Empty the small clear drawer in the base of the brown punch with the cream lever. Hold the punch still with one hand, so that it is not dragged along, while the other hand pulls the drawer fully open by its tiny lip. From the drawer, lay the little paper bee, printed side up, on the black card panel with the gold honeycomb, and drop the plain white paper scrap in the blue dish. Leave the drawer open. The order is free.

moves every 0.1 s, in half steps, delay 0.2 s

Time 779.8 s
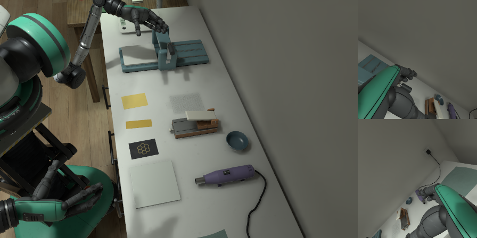C553 R454664326540521589589513457096t515488623i521606624m504606625r487607622l472604602e351710291 L489675480552527419419486443096t515512623i521394624m504394625r487393622l472396602e406727471

hold
Lt507496501i500497499m500499500
Lt537474501i501491496m500491499r500496499
Lt558443487i503475486m500478495r499487495l497496497
Lt552417467i505469479m500461482r497472485l494491493
Lt512410453i505469475m500464479r495469480l490484486
Lt487436463m501480487l491484485
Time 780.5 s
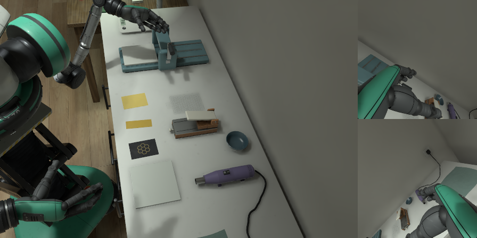C553 R454664326540521589589513457096t515488623i521606624m504606625r487607622l472604602e351710291 L489675480552527419419486443083t563477620i523379617m504379623r487385619l471395602e406727471

Lt479467481i501497496m501493493r498491492l494492492
Li500501501m500501501l497497497
Lt493501505i501510510m500524515r501513510l499501500
Lt491510513i502518514m500581514r503556520l502525513
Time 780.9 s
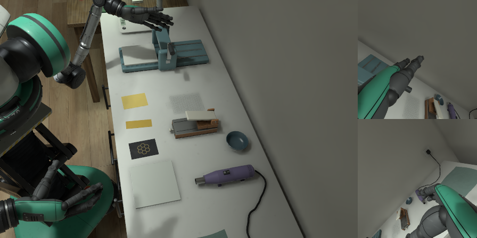C553 R454664326540521589589513457096t515488623i521606624m504606625r487607622l472604602e351710291 L489675480552527419419486443030t562400577i527359600m505351606r483358601l462382591e406727471

Lt483517516i503524516m501605474r506596494l511567505
Lt477519513i502518510m501581446r507589454l516578472
Lt483513506i501508504r503549439l512553450
Lt490508504i500502500r501511459l507518460
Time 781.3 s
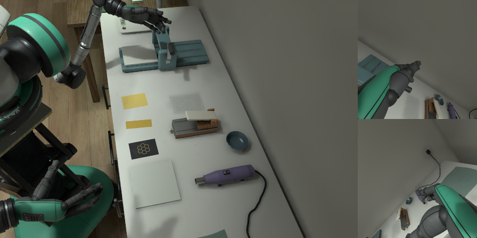C553 R454664326540521589589513457096t515488623i521606624m504606625r487607622l472604602e351710291 L489675480552527419419486443000t547411591i528383619m505447606r489435614l469429605e406727471

Lt497502499i500499499m500500493l503500484
Lt499502500i500500499m500499494r500499496l501499495
Rm500498500 Li501497498l501500498
Ri498500500m500481499r500489501l500498501 Li501497498l500500498
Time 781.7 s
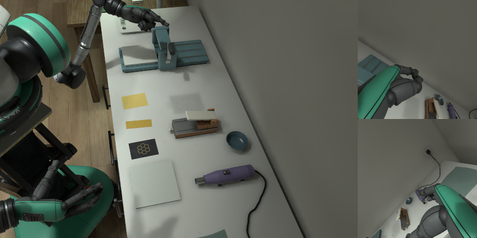C553 R454664326540521589589513457096t515488623i521606624m504606625r487607622l472604602e351710291 L489675480552527419419486443000t533421595i528392623m505460568r490463560l478464557e406727471

Ri496500500m500456485r500458494l502476507 Lt499501500l500499499
Ri495500500m502444462r502436467l506446496 Ll500499499
Rm502457456r503447447l507438468 Li500496498
Ri498500500m502481467r502475452l504461454
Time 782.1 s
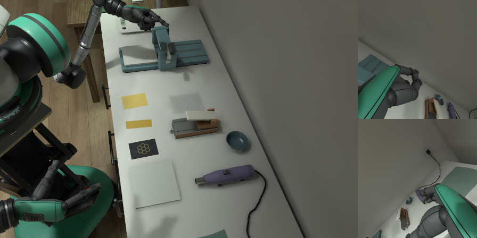C553 R454664326540521589589513457087t515488623i518605624m504574618r487579621l473591608e351710291 L489675480552527419419486443000t533422595i529394624m505459564r490462559l478463555e406727471

Rl501487464
Rm500499493l501500483
Ri499499500m500500496r500500498l501500495
R503500505501502506500t500506501i499494501l501500496 L500500496
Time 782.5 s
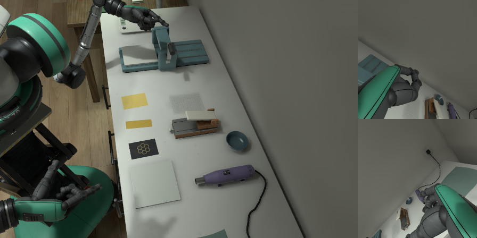C553 R454664326540521589589513457072t515488623i516605624m506544578r490540568l478539564e351710291 L489675480552527419419486443000t532422594i528394624m505459564r490462559l478463555e406727471

R507504512504506514500t500511501i500489501 L499500491503502501500
R510506522508510525500t500512501i500486501 L501498486504504500500
R514508529512516537500t500513500i500487500 L501498478504504500500
R520510535516522546500t500513500i500487500 L504500472507506500500
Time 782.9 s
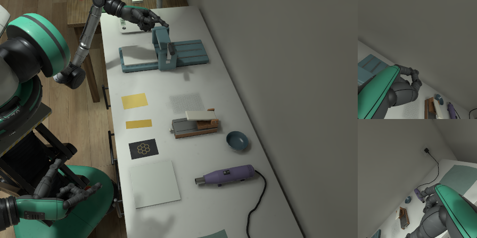C553 R455665328541522588587520454059t515496624i515596625m506544575r490540566l479539560e353708289 L489675479551528419418487444000t532422594i528394624m505459564r490462559l478463555e406727471

R523514540519528556500t500513500i500488500e575460486 L503502466508506502500
R527518549522530561500t500514500i500487500e593460497 L505504460510508501500
R532520558522532561500t500512500i500488500e603460509 L507508457512510500500
R535522563524534560500t500510500i500488500e604464523 L510512454512510500500
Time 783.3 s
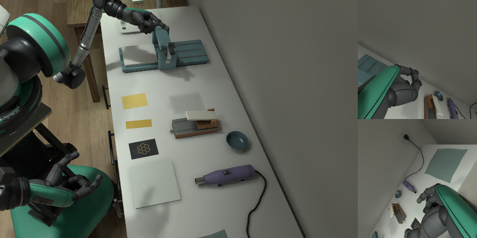C553 R460667336547528584564554446036t515511624i515580625m506544575r490540566l479539559e367700286 L489676473548533419416489446000t532422594i528394624m505459564r490462559l478463555e405727471

R536524565525534559500t500508500i500495500e599464530 L511516452512510500500
R536528565527536558500t500507500i500495500e585456527 L511520452512512500500
R534530566528538556500t500503499i500494499m500500499r500501499e571448523 L512524453512512500500
R534530566530538555500t501515496i502481495m500500497r500500498l500501498e559444518 L514526457512512500500
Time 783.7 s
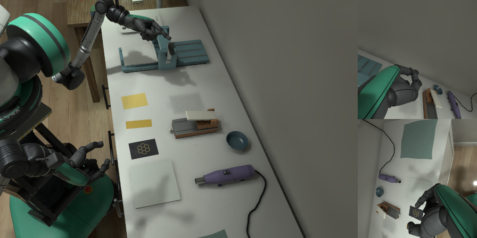C553 R467673349553535577520583448018t515523624i515569625m506544575r490540566l479539559e388692292 L491679463541540418412493452000t532422594i528394624m505459564r490462559l478463555e404728469

R533530564531540553500t499500500i500499500m500499500r500501500l501500500e555458530 L515530459512512500500
R534532561530540552500t501511498i502491498m500500499r500500499l500500499e552478541 L517534462513512502500
R533534564531542549500t500495502i499510503m500500502r500500501l500500501e546476538 L516536465513512502500
R533538564533542548500t500497501l500500501e534470526 L516538468512512500500
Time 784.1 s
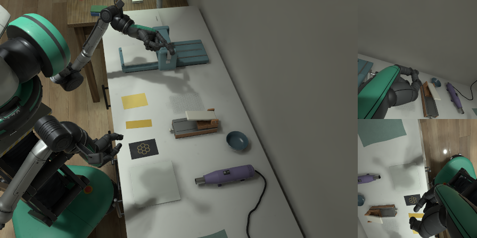C553 R475680362559542569472591468005t515531623i516559624m506543573r490540565l479539559e400683298 L494685453534547419408497460000t532422594i528394624m505459564r490462559l478463555e403728468

R534536561534544547500m500500501e528470523 L517538469510512501500
R533538560535546544500i499503500e525494531 L516540472510512501500
R533540560537546543500 L514544473512512500500
R530542559538546541500 L516546477512512500500
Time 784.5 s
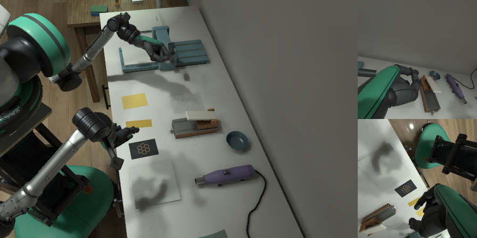C553 R482688376563549560436577503011t515528624i516566626m506544574r490540566l479539560e407678305 L498694447526554420405499469000t532422594i528394624m505459564r490462559l478463555e403728468

R532544558538548538500 L516544477510512501500
R531546556538550538500 L516544479510512501500
R531548556539550535500 L514546480510512501500
R529550553537550532500e496530521 L513548483510514501500
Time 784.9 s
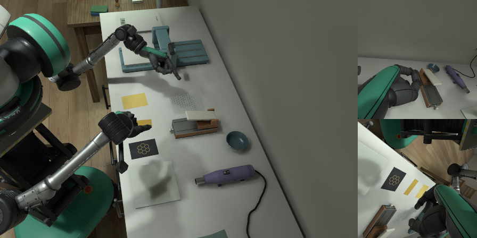C553 R489698388566555551425549545012t515528624i515566625m506544574r490540566l479539560e410685314 L501704441518560422403500477000t532422594i528394624m505459564r490462559l478463555e402728468

R529552550535548528500e496512505 L512548486510514501500
R528548544535544524500e497506499 L511544487510512501500
R526548536533540520500e497508499 L511542487508510502500
R523544531528536516500e497506499 L510536489507510500500
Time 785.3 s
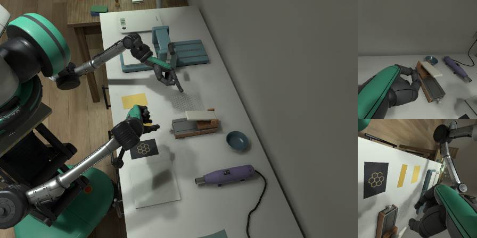C553 R495709399569560541439516578012t515528624i515566625m506544574r490540566l479539560e410689318 L503715438510566425401501488000t532422594i528394624m505459564r490462559l478463555e403728469

R520542526525534515500e497504499 L508534493507510500500
R516538523523530512500e498504501 L506530494505508501500
R515534517519526509500e498502501 L504526495504506500500
R512528512518522508500e500502500 L504522495504506500500
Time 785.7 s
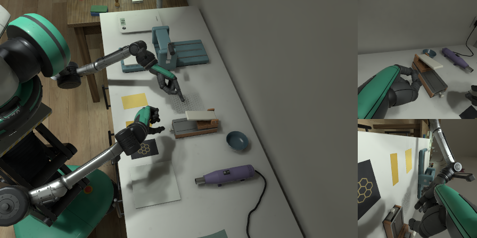C553 R500719406570562534461493592012t515528624i515566625m506544574r490540566l479539560e410689318 L505723436504570428400500495000t532422594i528394624m505459564r490462559l478463555e404727470

R510524508515520505500e498504501 L502518496503504501500
R506520506509514504500 L502514496503504501500
R503514505 L501510497
R502510503 L500506500
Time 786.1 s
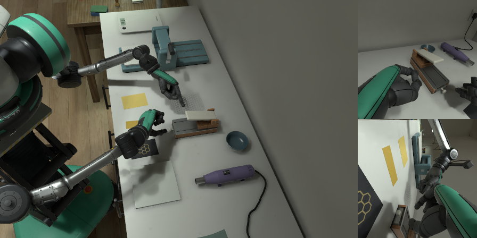C553 R502725408572563530477480595012t515528624i515566625m506544574r490540566l479539560e410690319 L506727435501571430400500499000t532422594i528394624m505459564r490462559l478463555e404727470

L500502500
hold
hold
R502500499 L499498498
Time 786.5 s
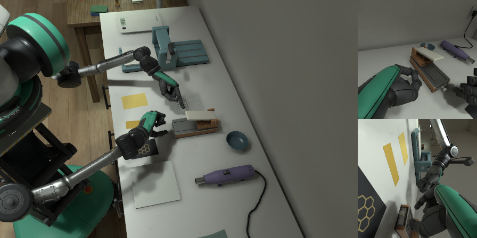C553 R503727409572563530478479595012t515528624i515566625m506544574r490540566l479539560e410691320 L506729435500572430400500500000t532422594i528394624m505459564r490462559l478463555e404727470

R505510504497500499500 L500502488
R509520511492500498500 L502506476
R514530515489500497500 L505508465500502500500
R516532516487500498500 L506510462
R514530515490500499500 L502512468
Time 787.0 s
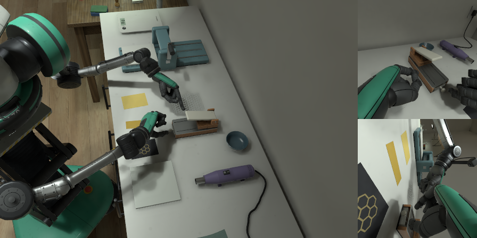C553 R504730410572563528478483596012t515528624i515566625m506544574r490540566l479539560e411691324 L506729432500572430400500500000t532422594i528394624m505459564r490462559l478463555e405728469

R511522510495500499500 L501512478
R507516505497500499500 L501514486
R508512502 L503514489
R505508501 L501510495
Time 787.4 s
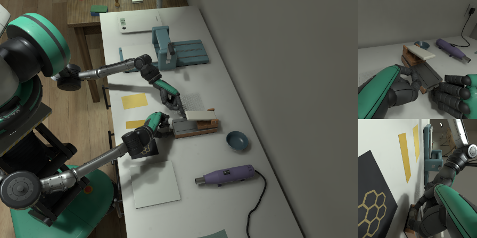C553 R507736413573564524478489597012t515528624i515566625m506544574r490540566l479539560e413692329 L507732426500572430400500500000t532422594i528394624m505459564r490462559l478463555e405729467

Li501497498
Li501496497
R502500499 Li500496497
Li500495496
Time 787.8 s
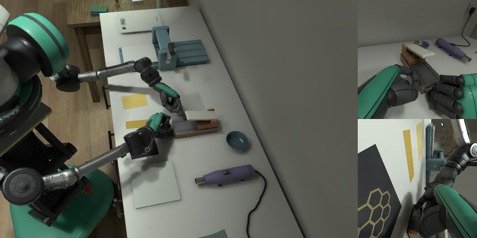C553 R508737413573564524478489597012t515528624i515566625m506544574r490540566l479539560e413692331 L507733425501571430400501500000t532422594i529394624m505459564r490462559l478463555e404729466

hold
Li500496495
L501504497i500496495
L502504499i500496496
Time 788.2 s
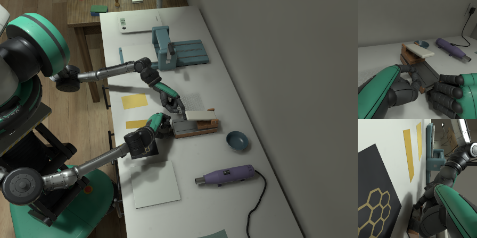C553 R508737413573564524478489597012t515528624i515566625m506544574r490540566l479539560e413692331 L507734425500571430400500500000t532422594i529390620m505459564r490462559l478463555e404729466

L500504500i500498499
hold
L500502500i500501502
L500504500
Li499502502
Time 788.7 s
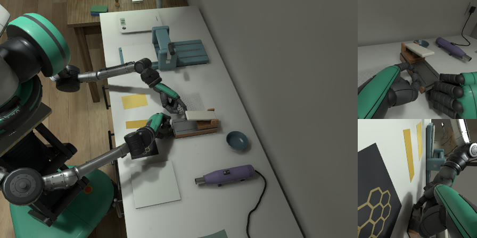C553 R508737413573564524478489597012t515528624i515566625m506544574r490540566l479539560e413692331 L507734425500572430400500500000t532422594i529387618m505459564r490462559l478463555e404729466

L499506498501500502500i499502502
Li499503502
hold
Li498505502
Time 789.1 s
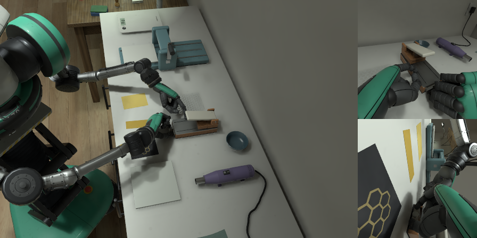C553 R508737413573564524478489597012t515528624i515566625m506544574r490540566l479539560e413692331 L507734425501572430400501500000t532422594i530387619m505459564r490462559l478463555e404729466

hold
Li497506503
Rt500503500i500498500
Rt500505500i500496500 L500506496i497506503
R502498499 Li497505502
Rt500504500i500496500 Li497505502
Rt500504500i500496500 Li497506503
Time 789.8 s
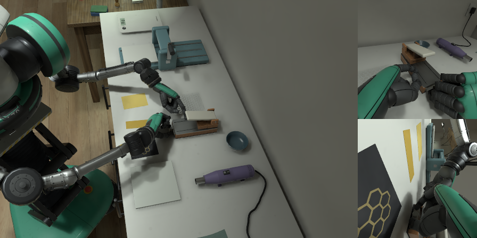C553 R508737413573564524478489597007t515532624i515563625m506544574r490540566l479539560e413692331 L507734425502572430400502499000t532422594i530388620m505459564r490462559l478463555e404729466

Ri501496500
Rt500499500i501495500 Li497507503
Rt500501500i500498500 Li497505502
Rt500508498i500494498m500500499r500500499l500500499
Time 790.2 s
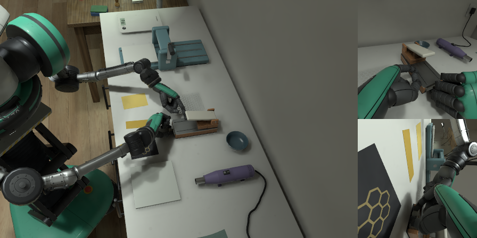C553 R508737413573564524478489597003t515533625i516559626m506544574r490540566l479539560e413692331 L507734425502572430400502499000t532422594i529388621m505459564r490462559l478463555e404729466

Rt501515495i502489495m500500497r500500497l500500497 Li497505502
Rt502519493i503485493l501500497 Li497506502
R502500499i503485494m500500497r500500497
Rm500500497r500500497l501501497
Rt501511497i501490497m500500497 Li497507502
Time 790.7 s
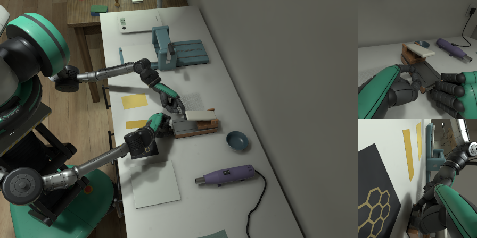C553 R508737413573564524478489597001t516535624i517558625m506544572r490540564l479539557e413692331 L507734425502572430400502499000t532422594i529388621m505459564r490462559l478463555e404729466

R502500499t500506498i500494498m500500497r500500497
Rm500500497r500500497l500500498 Li497508502
Rt500507498m500500497l500500498
Rm500500497r500501498 Li497509503
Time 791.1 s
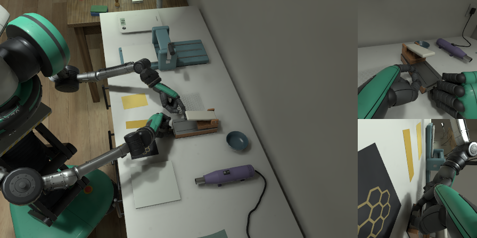C553 R508737413573564524478489597002t516534624i516559625m506544567r490540559l479540554e413692331 L507734425502572430400502499000t532422594i529389621m505459564r490462559l478463555e404729466

hold
Rm500501498r500501499l500501499
hold
Rr500501499 Li497510503
L498508497
hold
Rr499501499
Li498510504
R497500499t500510497i501490497m500500499
R491498496t501511497i502489497r500501499l500501499
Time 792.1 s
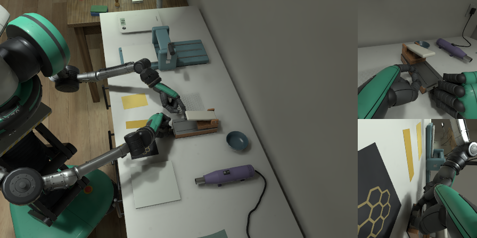C553 R508737413573564524478489597002t516535624i516559625m506545564r490542557l478541552e413692331 L508734425502572430400502499000t532422594i529389621m505459564r490462559l478463555e404729466

R481498495 Li497510503
R471498494
R463500492
R460500491
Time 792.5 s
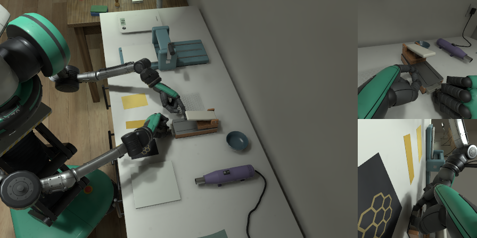C553 R504737412573564524478489597002t516535624i517558625m506545563r490543556l478542551e412692326 L508734425502572430400502499000t532422594i529390621m505459564r490462559l478463555e404729466

R457500490500500500500
R457500490 Li497510503
R457500490
R457500490
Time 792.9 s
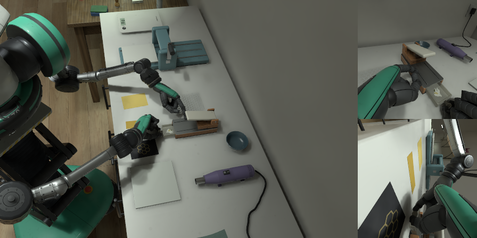C553 R495737410573564523478490597002t516535624i517558625m506545563r490543556l478542551e410689317 L508734425502572430400502499000t532422594i529390621m505459564r490462559l478463555e404729466

R455498491
R457498493e491482468
R461500493e485500474
R468500493e482510478
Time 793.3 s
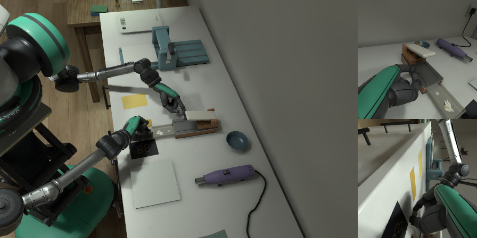C553 R486737408573564523478490597002t516534624i517558625m506545563r490543556l478542551e408684310 L508734425502572430400502499000t532422594i529390621m505459564r490462559l478463555e404729466

R475498496i500490496e484510484
R480500498 Li497510503
R487500498t502513496i501489496 L498506497
Rt502512496i502491497
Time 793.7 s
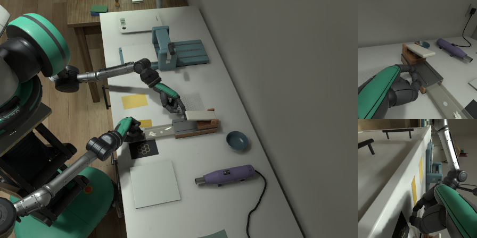C553 R480737407573564523478490597002t516534625i516557625m506545563r490543556l478542551e405686306 L508734425502572430400502499000t532422594i529390621m505459564r490462559l478463555e404729466

L498508497
R500498500i501491497
hold
R498500501
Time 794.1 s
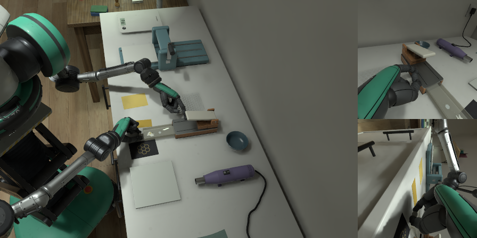C553 R480737407573564523478490597002t516534624i517557625m506545563r490543556l478542551e404686305 L508734425502572430400502499000t532422594i529390621m505459564r490462559l478463555e404729466

R497500499
Rt502514495i502490496
Rt501512496i501491497
hold
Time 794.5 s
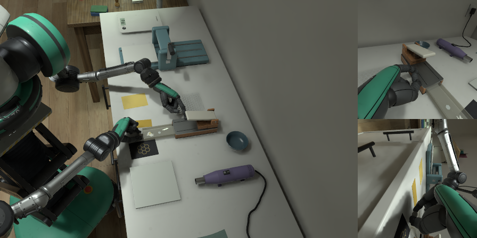C553 R479737406573564523478490597002t516534624i516557625m506545563r490543556l478542551e404686305 L508734425502572430400502499000t532422594i529390621m505459564r490462559l478463555e404729466

Ri501491497
R498498501
hold
Rt502514496i502490496
Rt502516495i502487495
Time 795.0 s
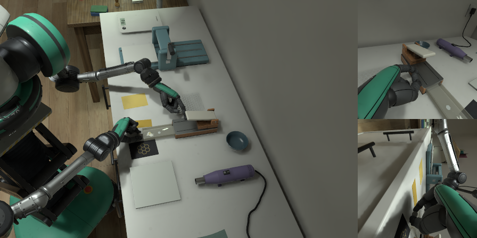C553 R479737406573564523478490597002t516534624i516557625m506545563r490543556l478542551e404687305 L508734425502572430400502499000t532422594i529390621m505459564r490462559l478463555e404729466

Rt503520493i503484494
Rt502518494i502487495
R497500499t502520493i503484494
Rt502522491i503482492 Li497509502
Rt503525490i504480491
